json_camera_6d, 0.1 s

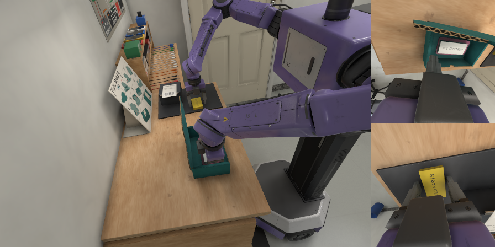R 62 -113 1032, 15 73 67, -98 19 1, 68. L 91 113 650, 12 52 85, -12 -84 53, 0. Base. Camera 642, -15 -73 -67
{"right": {"position": [0.062, -0.113, 1.032], "rotation": [0.117, 0.662, -0.740, -0.982, 0.190, 0.015], "gripper": 0.068}, "left": {"position": [0.091, 0.113, 0.650], "rotation": [-0.985, 0.167, 0.042, -0.119, -0.840, 0.530], "gripper": 0.000}, "base": [0.000, 0.000, 0.000]}

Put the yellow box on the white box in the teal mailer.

{"right": {"position": [0.062, -0.112, 1.033], "rotation": [0.117, 0.661, -0.741, -0.982, 0.189, 0.013], "gripper": 0.068}, "left": {"position": [0.091, 0.113, 0.651], "rotation": [-0.985, 0.167, 0.042, -0.119, -0.840, 0.529], "gripper": 0.000}, "base": [0.000, 0.000, 0.000]}
